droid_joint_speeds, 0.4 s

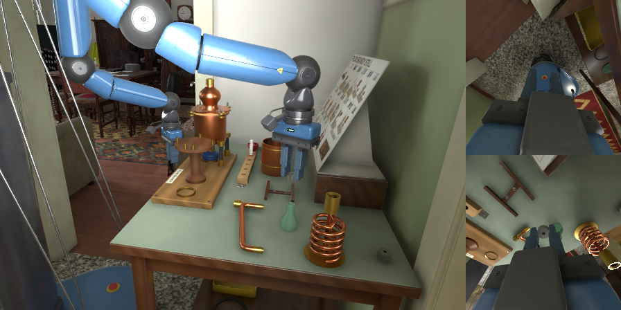R joints -6 42 38 0 -80 -40, 654 -156 889, 0 0 -100, 72 -69 0, 24. L joints 29 -11 83 0 -72 0, 308 344 730, 0 0 -100, 50 -87 0, 27. Torso joints 786. Base. Camera 473 -802 1176, 6 93 -35, 100 -6 2

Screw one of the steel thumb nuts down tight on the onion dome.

[0.00, 0.02, -0.04, 0.00, 0.02, 0.00, 1.00, 0.00, 0.01, -0.01, 0.00, 0.00, 0.00, 0.71, 0.093, 0.000, 0.000, 0.000]
